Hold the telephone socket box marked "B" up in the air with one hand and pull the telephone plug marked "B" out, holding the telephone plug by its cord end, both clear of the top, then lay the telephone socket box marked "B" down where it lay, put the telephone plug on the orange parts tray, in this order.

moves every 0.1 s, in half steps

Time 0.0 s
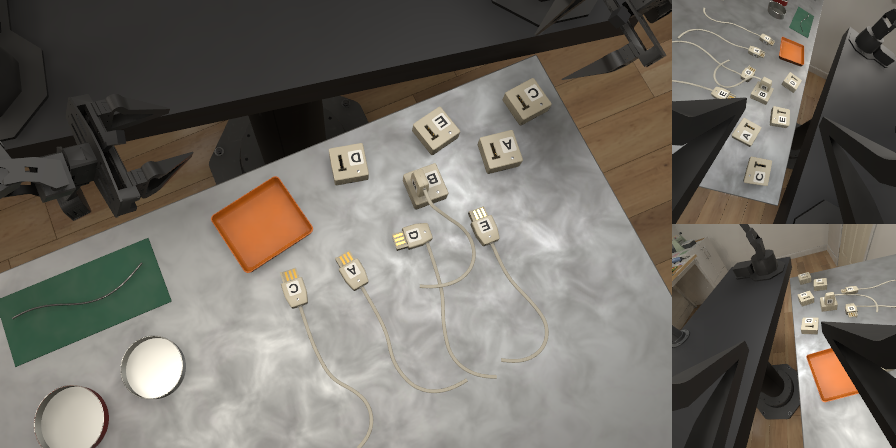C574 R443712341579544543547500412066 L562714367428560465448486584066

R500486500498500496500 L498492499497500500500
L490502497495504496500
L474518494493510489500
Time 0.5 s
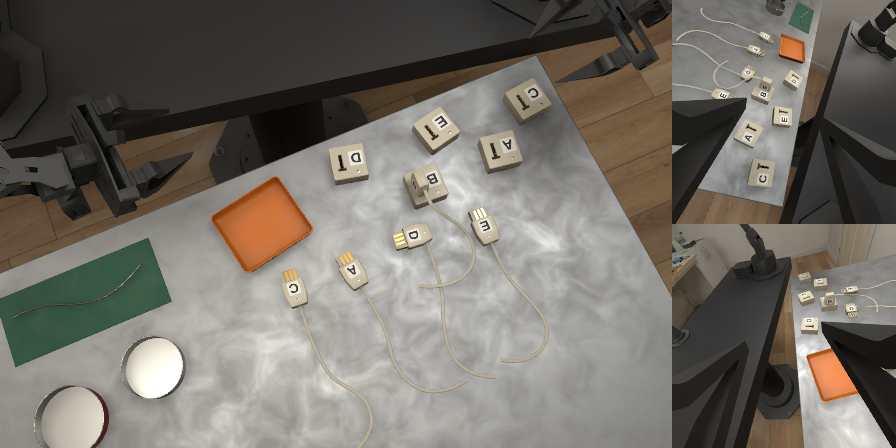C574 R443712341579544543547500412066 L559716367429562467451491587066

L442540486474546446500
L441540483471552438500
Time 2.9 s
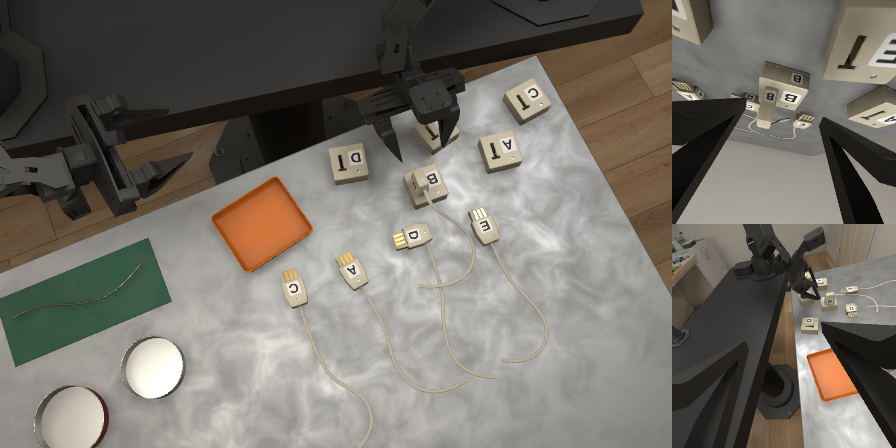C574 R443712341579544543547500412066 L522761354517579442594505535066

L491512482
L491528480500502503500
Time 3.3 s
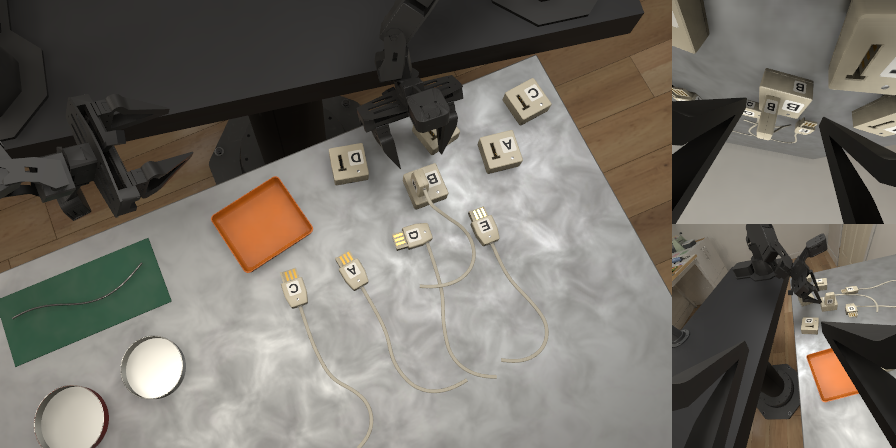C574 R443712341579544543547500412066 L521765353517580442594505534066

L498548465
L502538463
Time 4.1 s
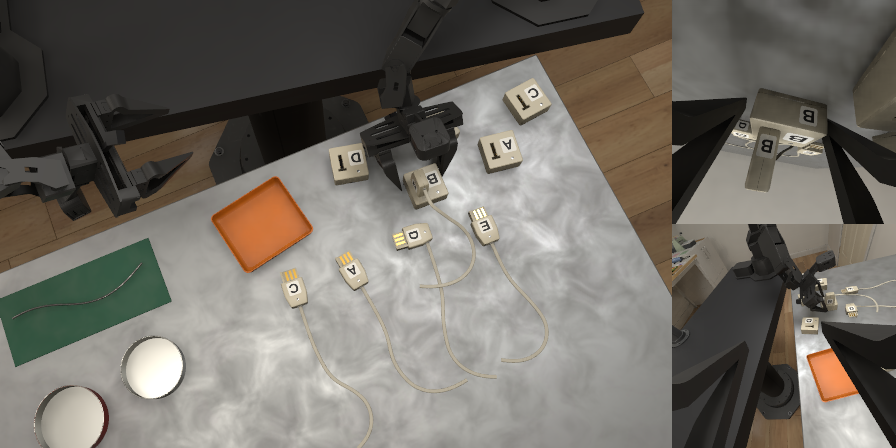C574 R443712341579544543547500412066 L522774348516581443594505534066

L492492491497500503460
L492492491497500503460
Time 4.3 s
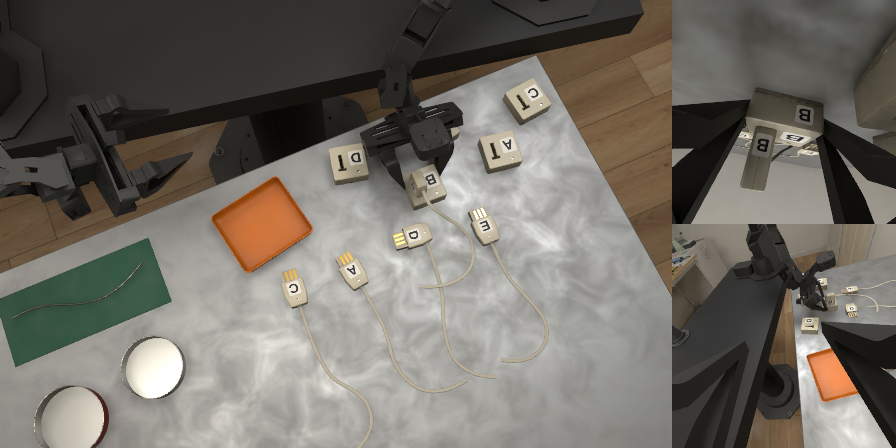C574 R443712341579544543547500412066 L522774347516581443594505534054

L493492492497500503490
L493492492497500503490
L493492492497500503490
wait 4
R505484491497500497474 L492460488495500503500
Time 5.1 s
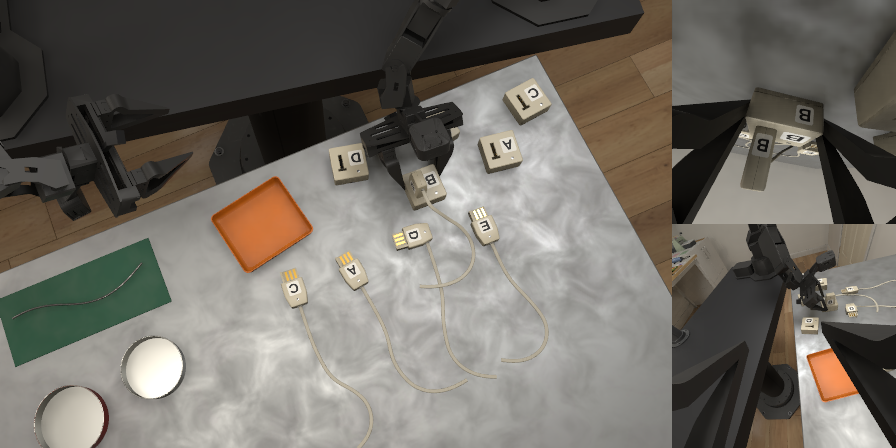C574 R443712341579544543547500412066 L522774347516581443594505534054

R509484482497498497500 L489428486493500505500
R521482465496492499500 L481390485
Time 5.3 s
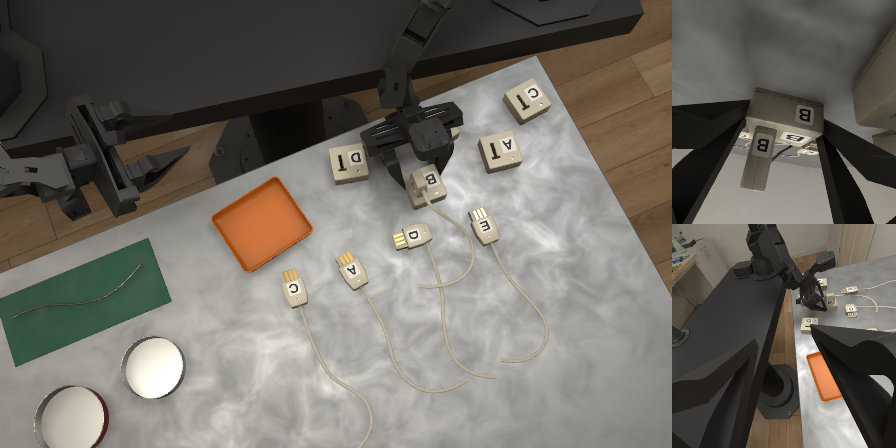C574 R443711341579544543548499412040 L523774348517581444594503533054

R531486453495486503500 L468352482490502510500
R542488442493478505500 L450336480490514510500
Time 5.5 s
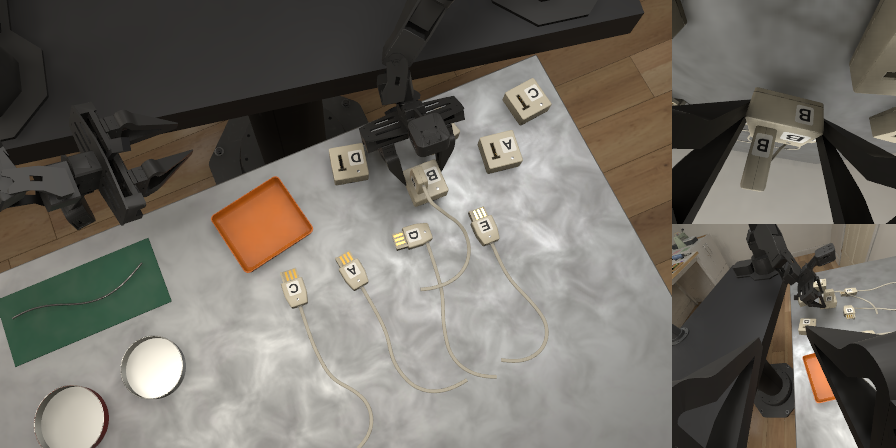C574 R445711338577545545550499414040 L522766347517581443594503533054

R550492438492472507500 L432334479490532510500
R560496438491468505500 L419346476488550511500
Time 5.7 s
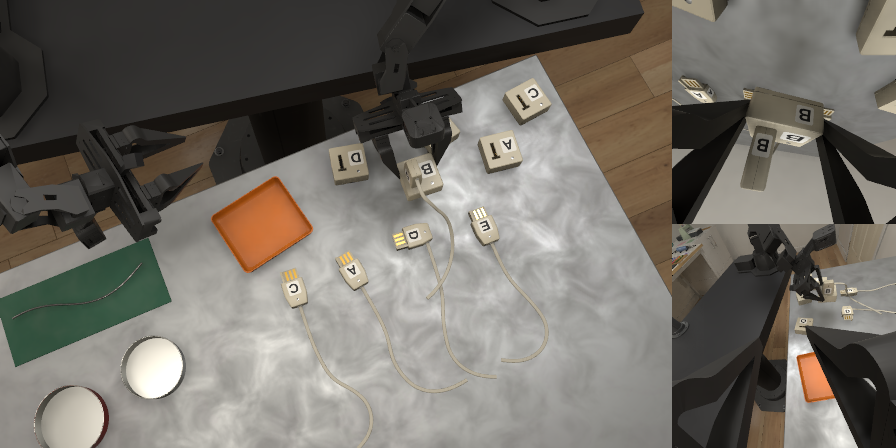C574 R448710333573547549556499417040 L518757346514580442596503527054

R568500442489466507500 L409362473488562511500
R572508453489466507500 L397392471490570512500
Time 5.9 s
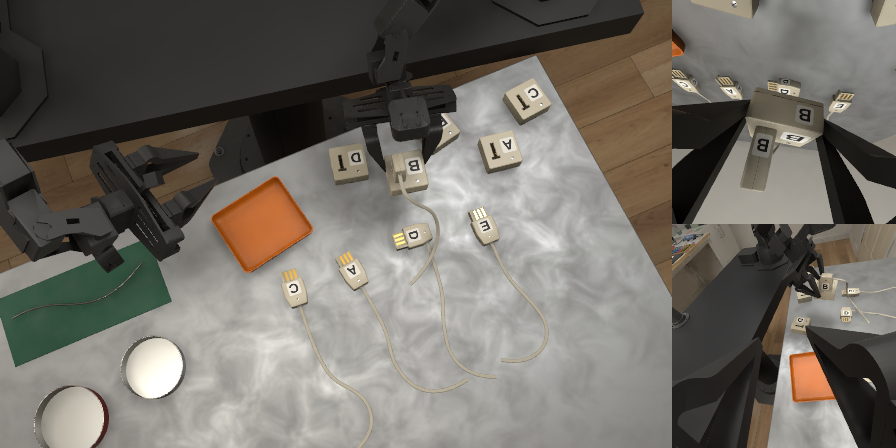C574 R453711328568550554563498422040 L512749345504580440599503510054

R576516466490466510500 L393418470492572509500
R573524487492472507500 L389432469492572509500
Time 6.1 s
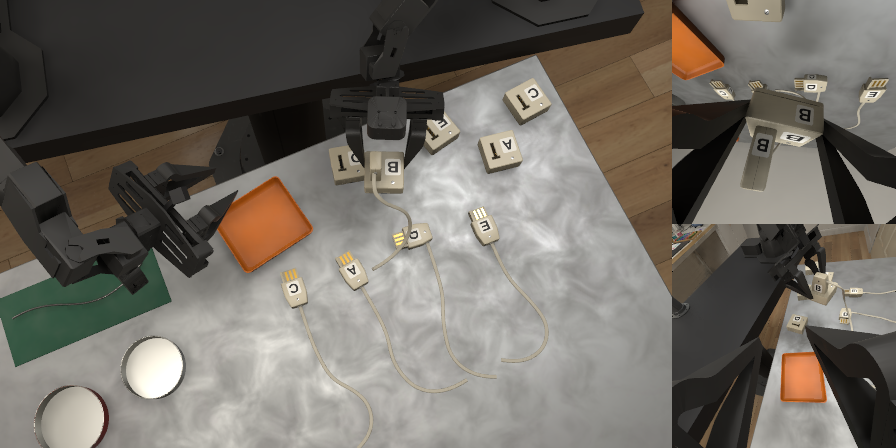C574 R459713325561553559570499428040 L504744343491580441599503489054

R569530504493478505500 L387442468491572508500
R560528518494488501500 L388460466492572507500
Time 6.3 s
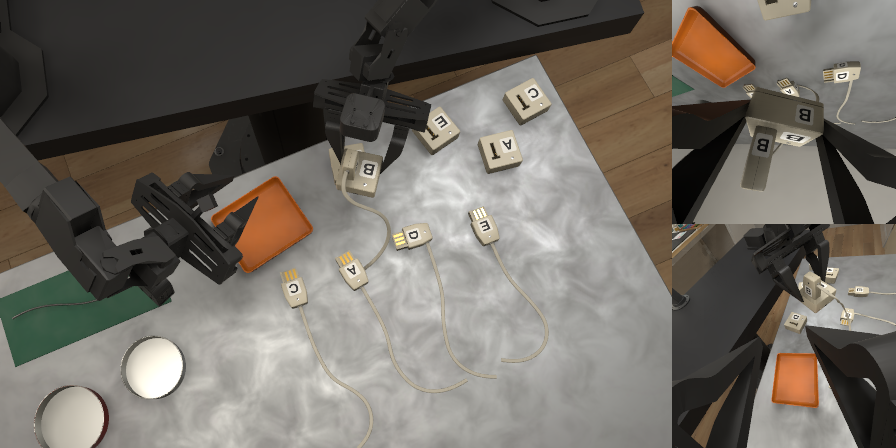C574 R464716324556555562574500433040 L496740341478579443595504469054

R552524522494494498500 L393474467494568508500
R541518523495498496500 L403482470497554507500
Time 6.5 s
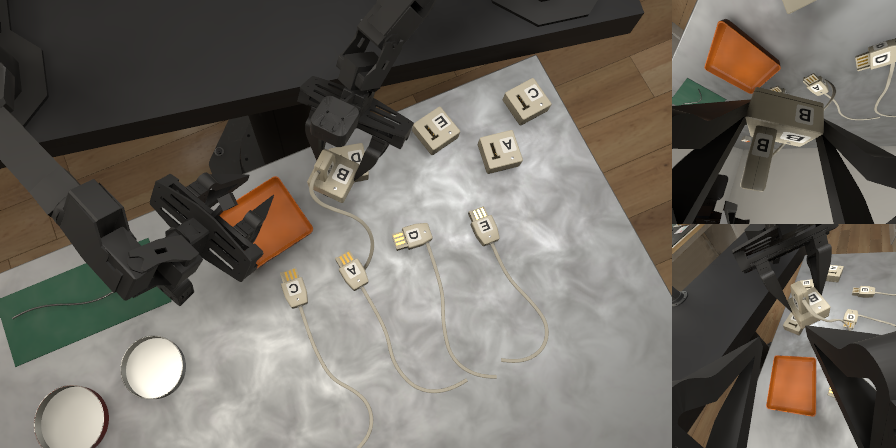C574 R468719326554556563576500435040 L488739339467579448586503450054

R529512521 L421486474498536506500
R519504515498498496500 L444486480498518506500
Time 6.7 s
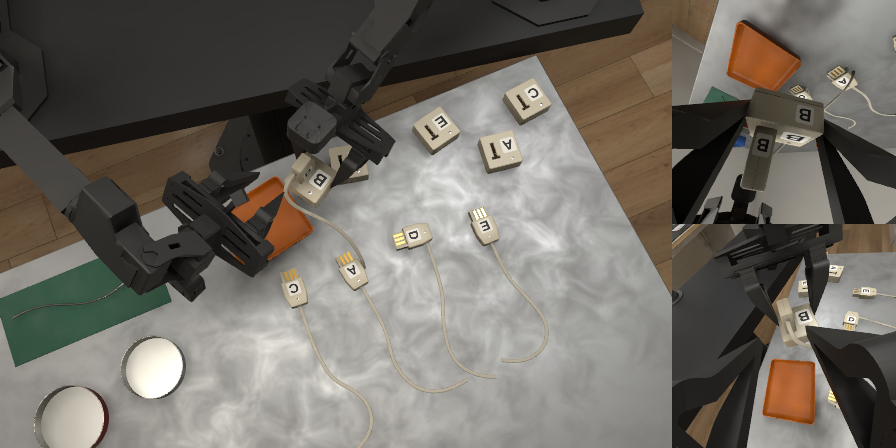C574 R471721327554556562576499435040 L481739338460578452579503439054

L467484486499508504500
R507498508
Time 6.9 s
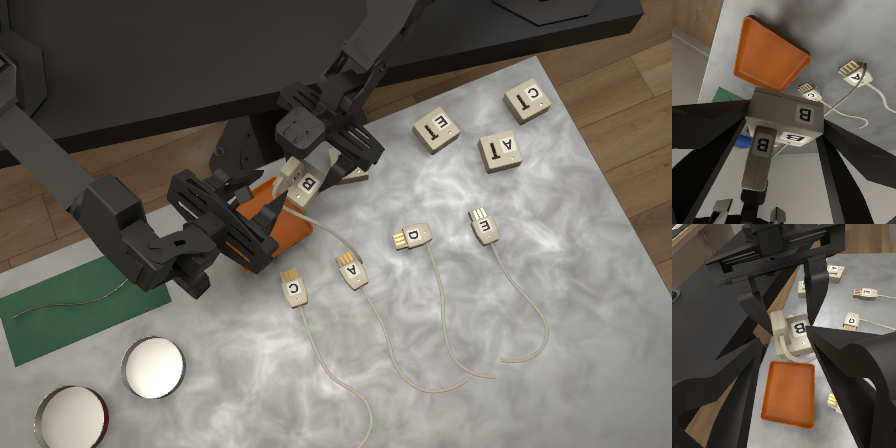C574 R471722328554556563576499435040 L478740337458578454577504437054

hold
R503492505500500497500
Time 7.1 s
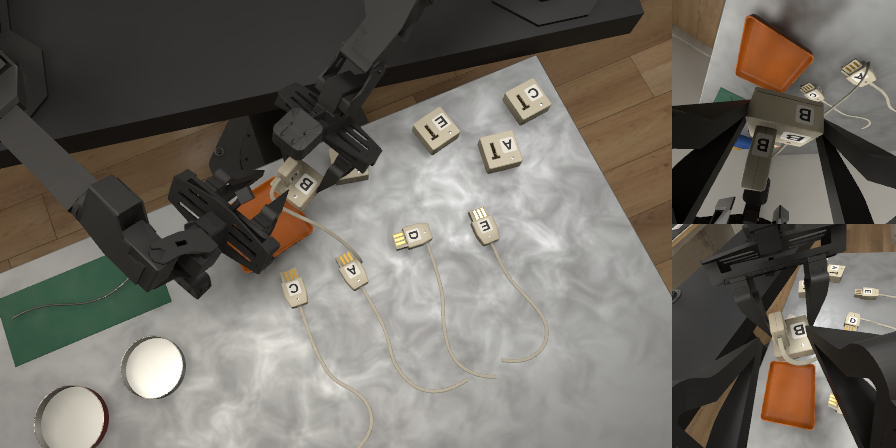C574 R472722328554556563576499435040 L478740337458578454577504436054

R503492505
R505496509
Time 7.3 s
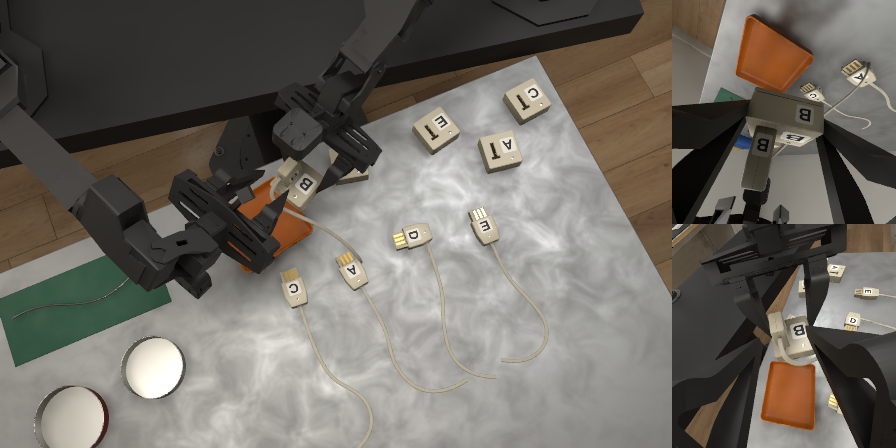C574 R472723328554556563576499435040 L478740337458578455577504436054

R510502516503498497500
R513512526504494498500
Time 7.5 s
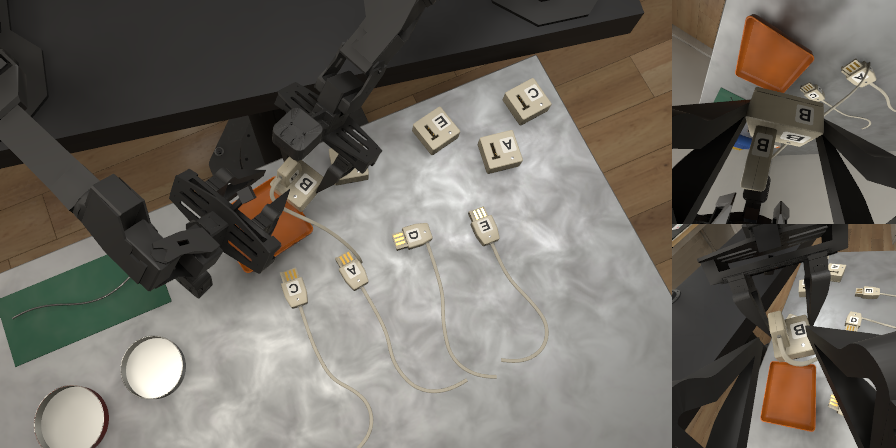C574 R472723329554556563576499435040 L478740337458578455577504436054

R516522534507492498500
R521528538
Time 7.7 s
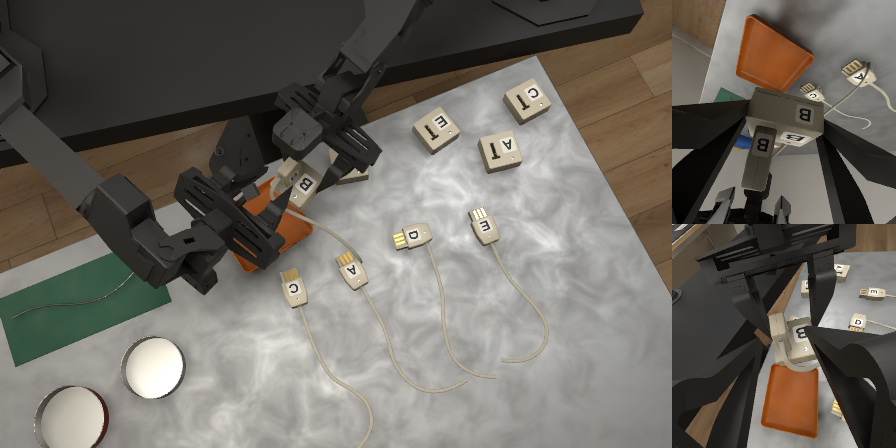C574 R473725331553555565577500437040 L478740337458578455577504436054

R526528541
R525522536
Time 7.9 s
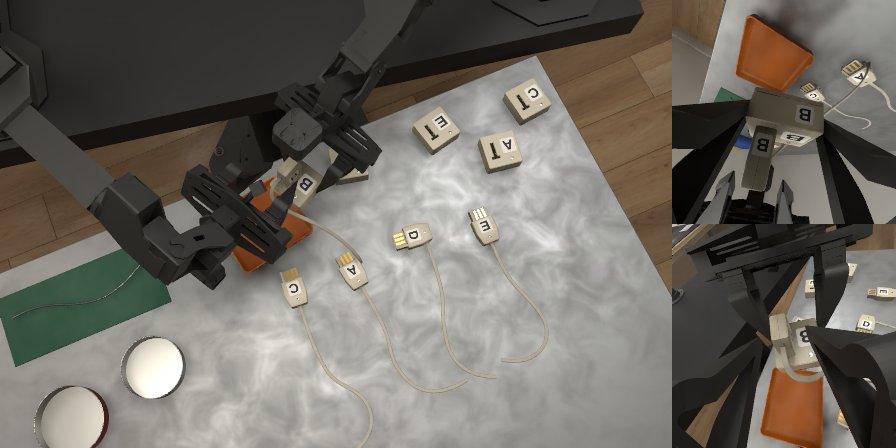C574 R474728333552554566578501438040 L478740337458578455577504436054

R523514529
R516506518
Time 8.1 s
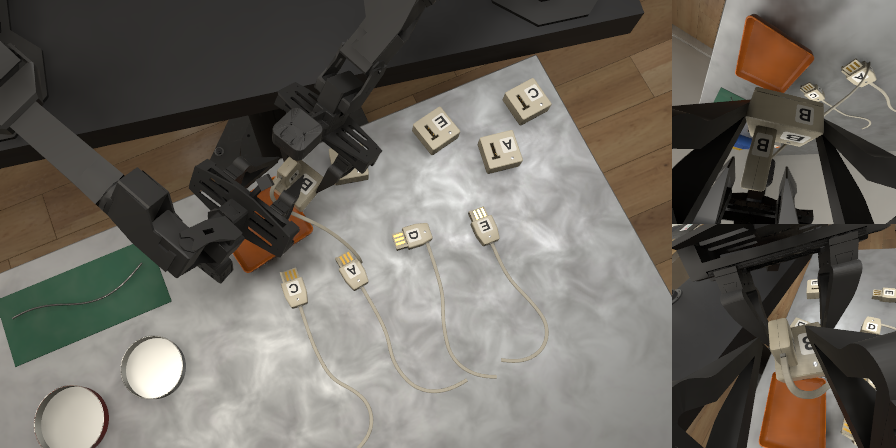C574 R476730336552554566578501438040 L478740337458578455577504436054

hold
hold
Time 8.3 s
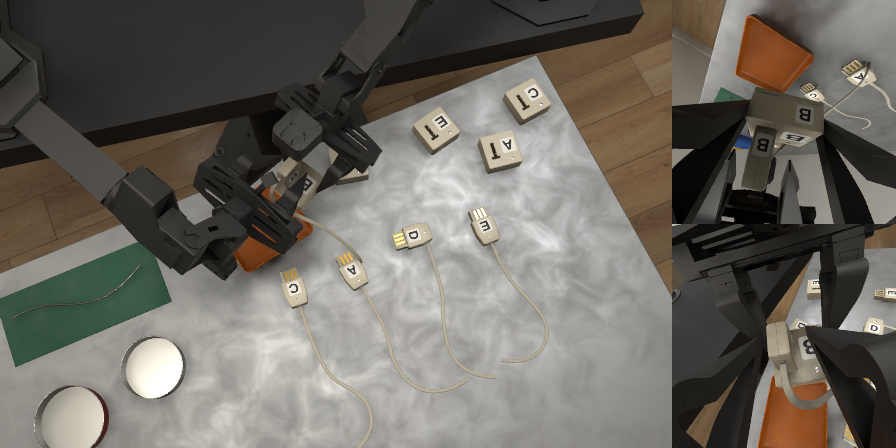C574 R477731337551554566578501438040 L478740337458578454577504436054

hold
R502492504500500497460
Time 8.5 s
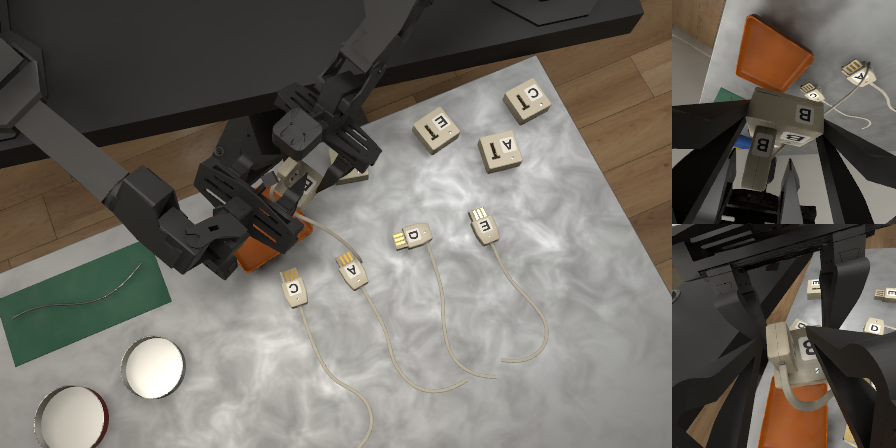C574 R477731337551554566578501438040 L478740337458578454577504436054

hold
hold
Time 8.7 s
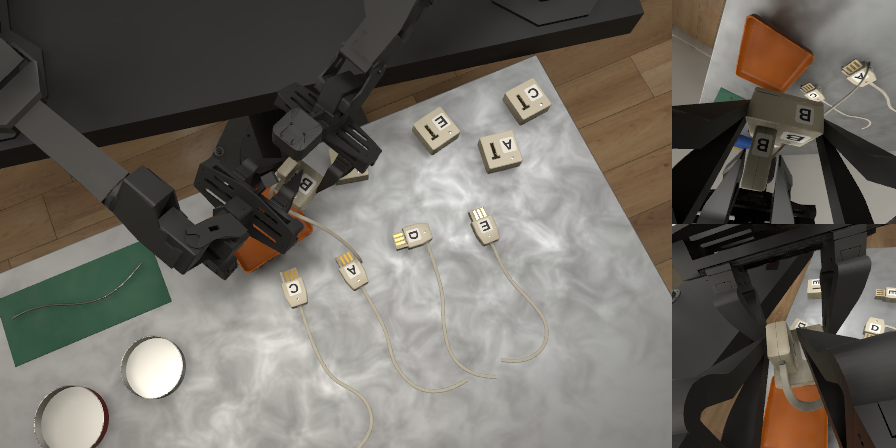C574 R477731337551554566578502438015 L478740337458578454577504436054

L493482497
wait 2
R505460504495500493500 L497496500500500500500
R507436503493502489500 L502510504503500497500
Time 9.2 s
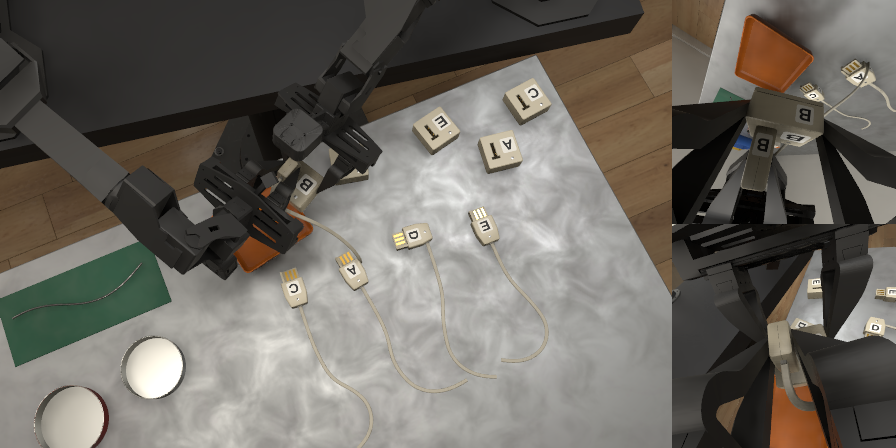C574 R477731337551554566578502438015 L478740337458579455577505436054

R507426503492502488500 L505518507504500495500
R507420503490502487500 L507524508505502494500
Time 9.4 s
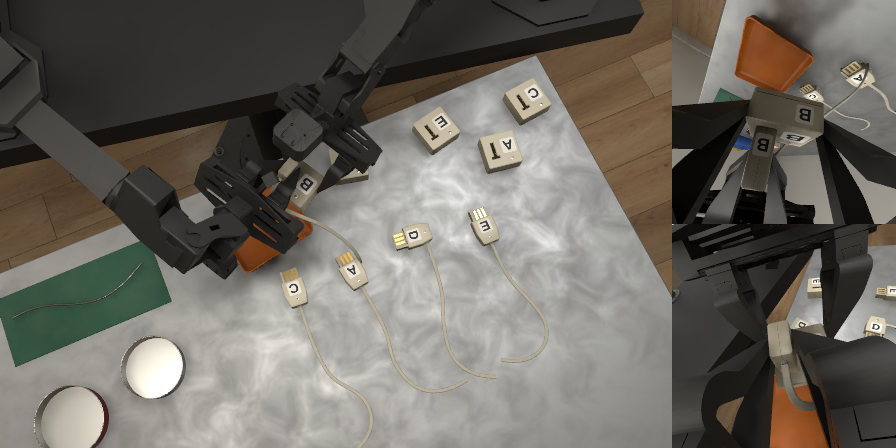C574 R477732337551555566578502438015 L478740337458579455577505437054

R509414505489500486500 L508532509506502492500
R509408505487500484500 L510538510508502491500
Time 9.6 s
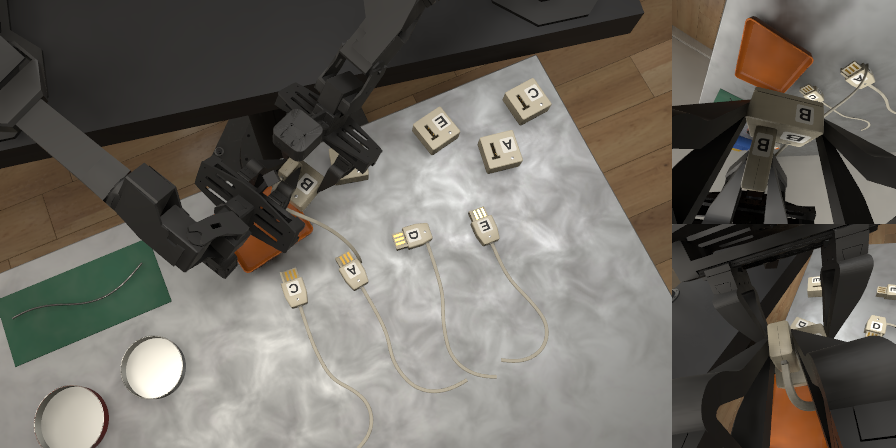C574 R477732337550556566578503438015 L478740337458579455577505436054

R509400505 L512544510
R506396505488500480500 L514548511509502489500
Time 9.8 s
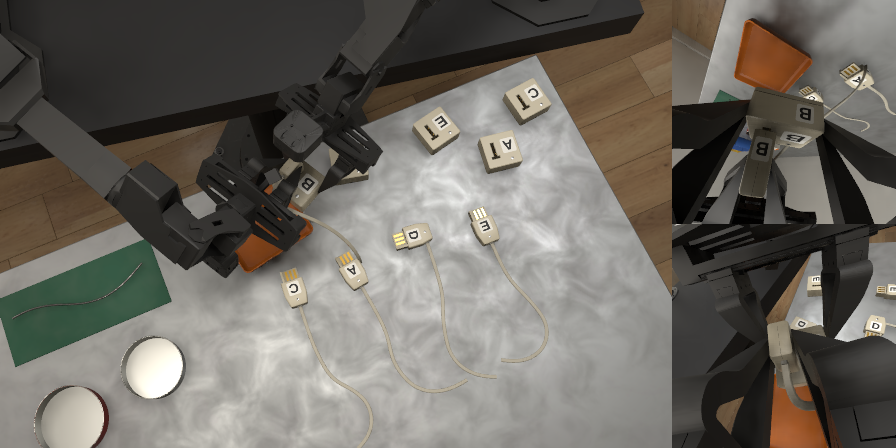C574 R477731337550557565578502438015 L478741337459580456577504437054

R506396505 L513546513
R503400503
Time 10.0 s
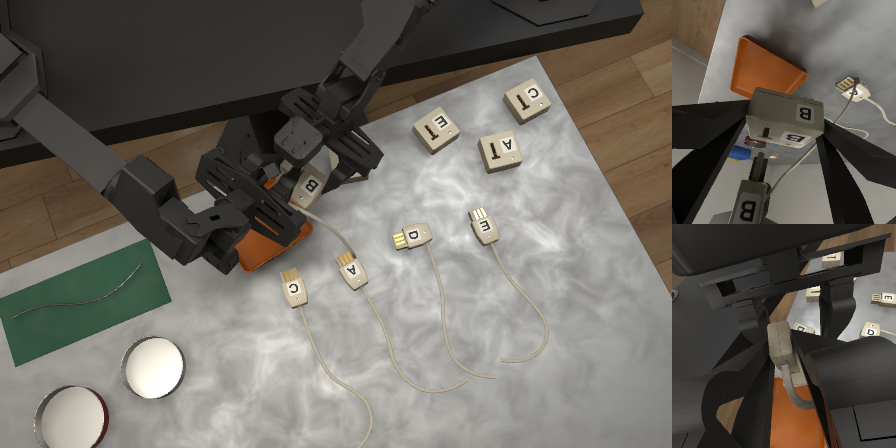C574 R478727338552556565578499438015 L480746338462582458577503436054

hold
L502500501
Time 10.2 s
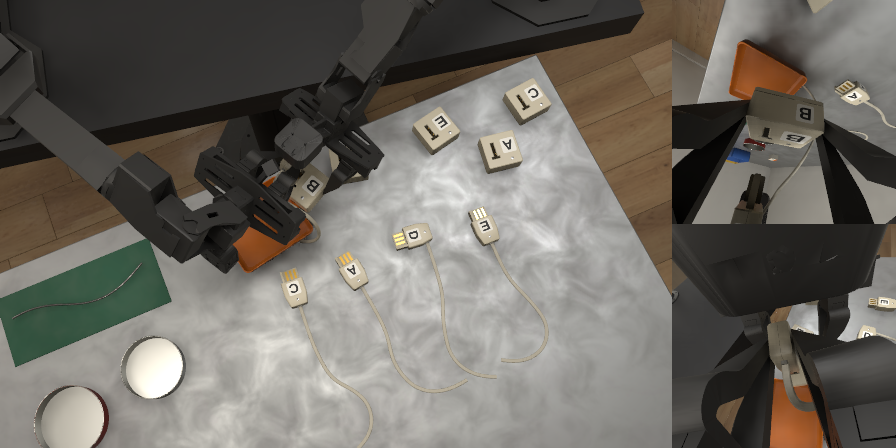C574 R478726338552556564578498438015 L480747338462583459577503436054

hold
L500498500500500500500
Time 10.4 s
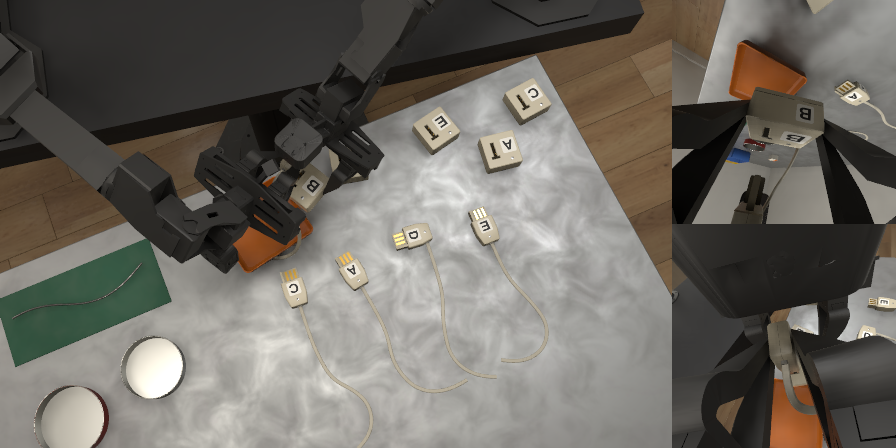C574 R478726338552556564578498438015 L480747338462583459577503436054

hold
hold
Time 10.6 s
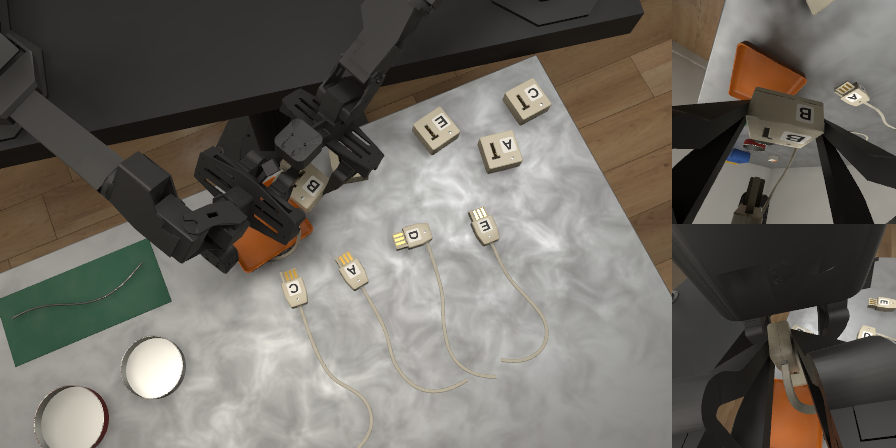C574 R478726338552556564578498438015 L480747338462583459577503436054

hold
L500494500
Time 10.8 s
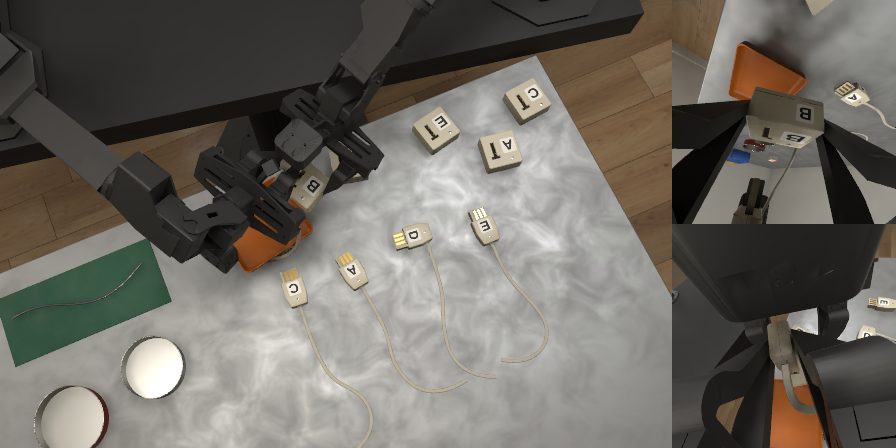C574 R478726338552556564578498438015 L480747339462583459577503436054

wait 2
R480446486492500491500 L520476501496496505500
R463452470488496493500 L539462503494488508500
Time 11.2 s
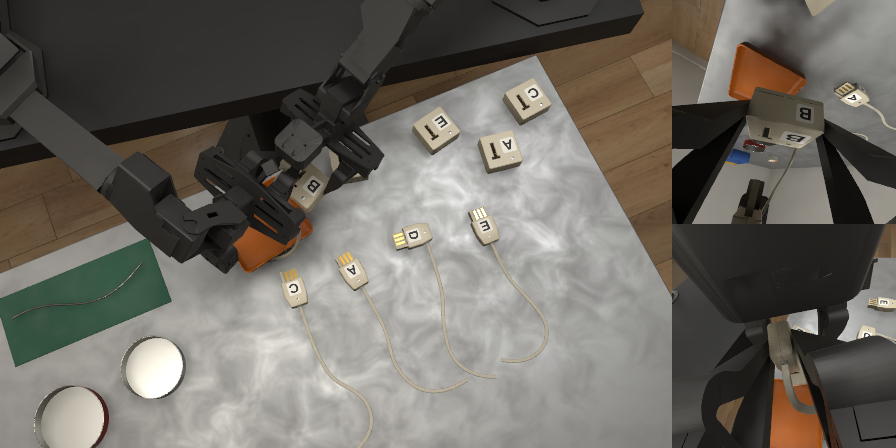C574 R478726338552556564578498438015 L480748339463583459577503436054

R449456458467488496500 L559458507492470509500
R444460457446478500500 L572448510491452511500
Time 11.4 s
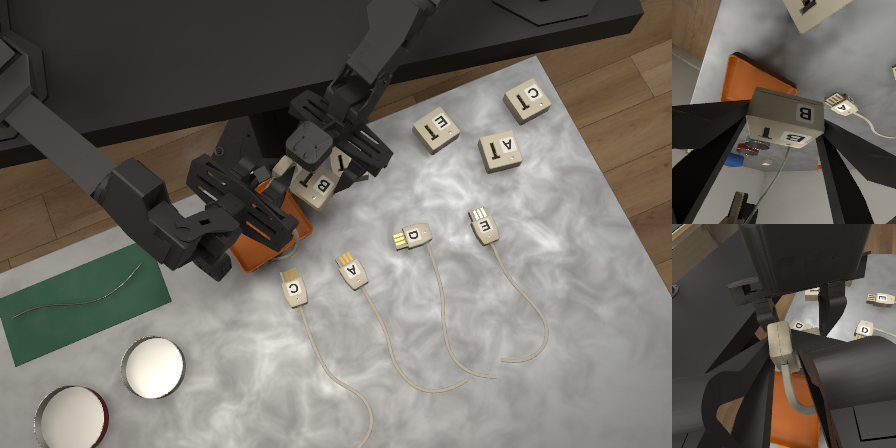C574 R474727334550559564580497440015 L485750340465584458581504441054

R454460468428468500500 L580458513491438508500
R465458479420464500500 L584470517493432505500
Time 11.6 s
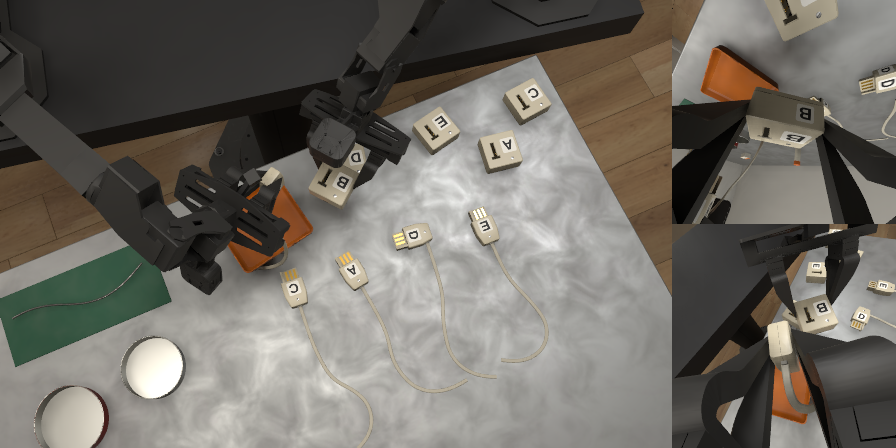C574 R470728331544569557584491447015 L491749340472583453590505456054

R469466490418462503500 L583476518492430504500
R473476496417462504500 L584482517493430502500
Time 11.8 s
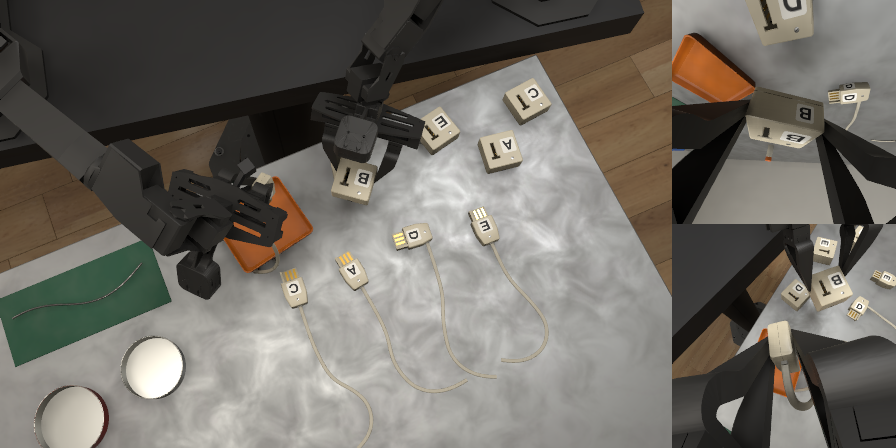C574 R468730330536581546590484459015 L498750342483584448597505476054

R473484499418462506500 L583498516494430501500
R473490499418462506500 L583516516497430497500
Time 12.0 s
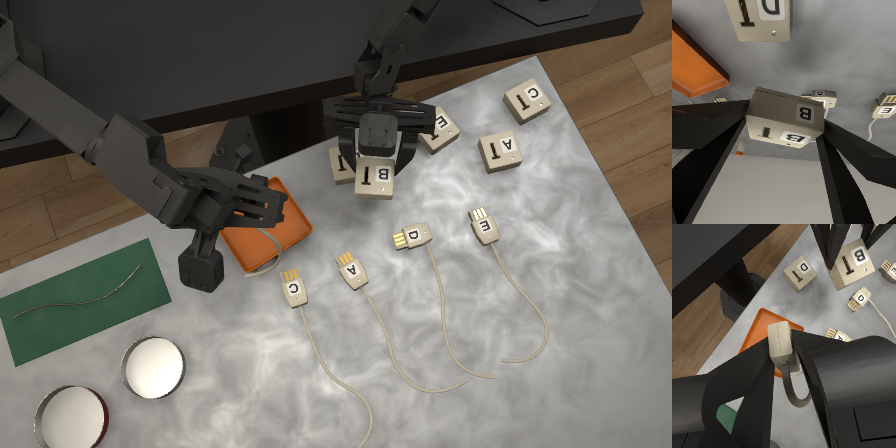C574 R465732329529590532594480473015 L505752344494584446600505496054

R474492500418462506500 L584532514497432497500
R477494500418462506500 L584548514497440497500
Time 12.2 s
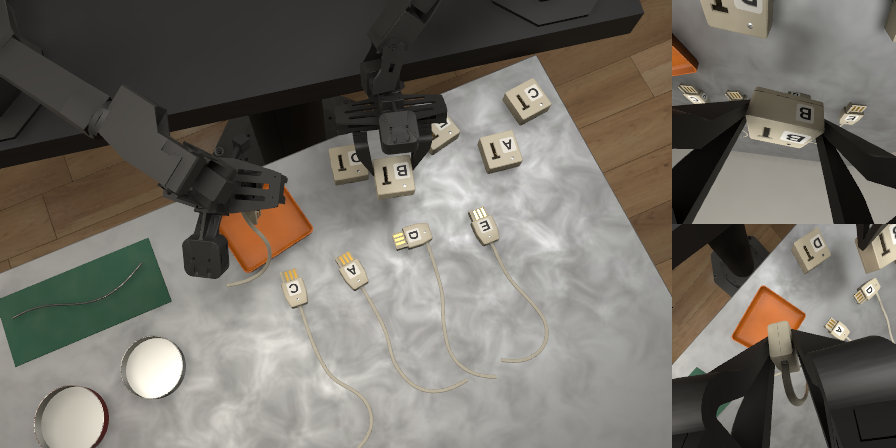C574 R463735329522596516597480487015 L511754345505584446599505516054

R479498501418462506500 L575572512498460499500
R482502501418462506500 L561588511
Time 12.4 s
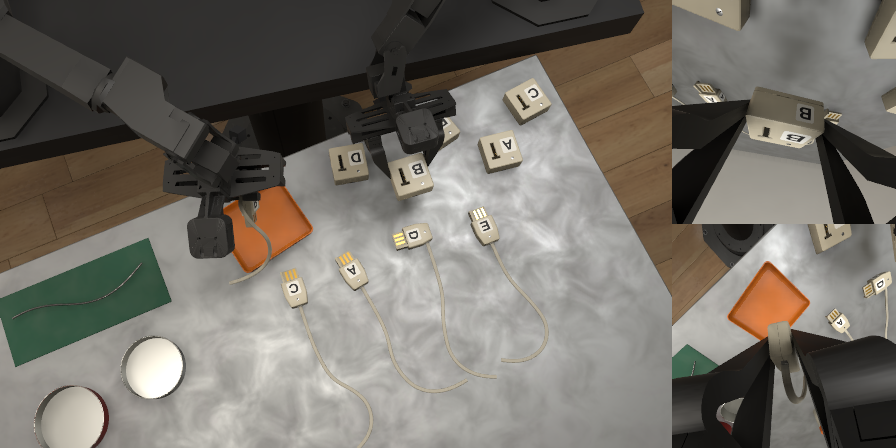C574 R461738329518598497598482500015 L517759346513584446595505530054

R486506499418462506500 L543584507
R488514498420462507500 L527574504
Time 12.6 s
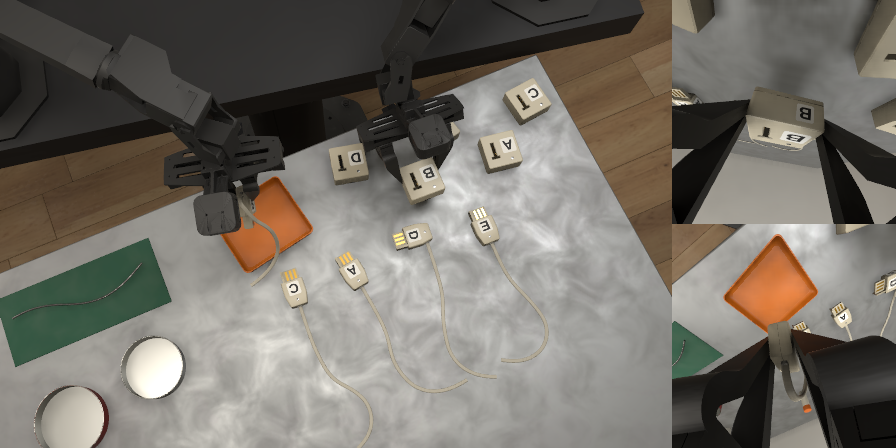C574 R459742328515597479598488514015 L521766347515583447594505534054

R493542499427464508500 L516558503
R493570502438468509500 L510544500
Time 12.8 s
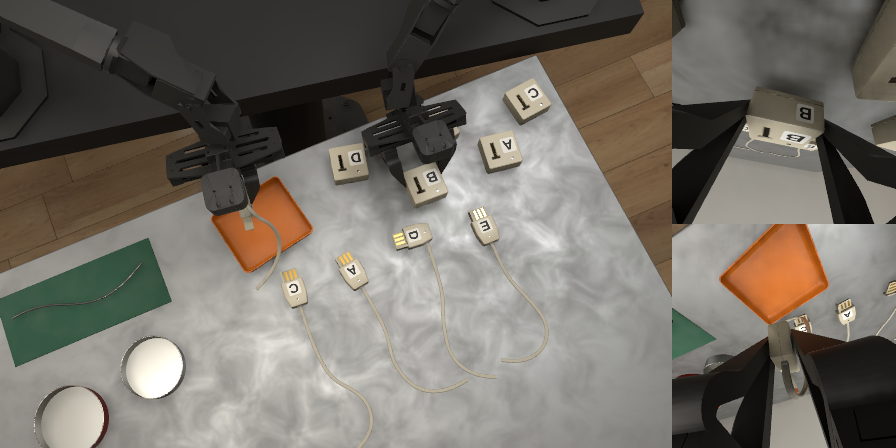C574 R458747328513591461597496524015 L523771347515583447594505533054

R497578503457476506500 L506528499
R499578504 L503514500
